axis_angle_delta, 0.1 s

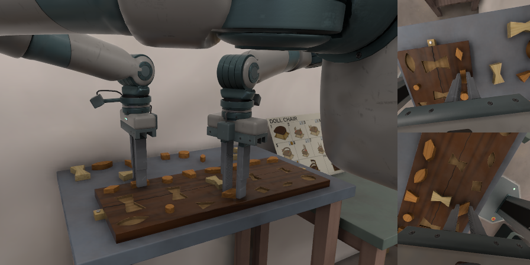R 393 64 34, 0 0 -100, -94 -33 0, 27. L 541 238 34, 0 0 -100, 100 3 0, 16. Base. Camera -144 420 318, 87 -43 -23, -44 -90 0

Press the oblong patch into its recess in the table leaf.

right position: 0.0 0.0 -0.1; rotation: -0.53 0.08 -0.84 0.3; gripper: 1.6
left position: 0.0 0.0 -0.2; gripper: 0.7
base: 0.0 0.0 0.0
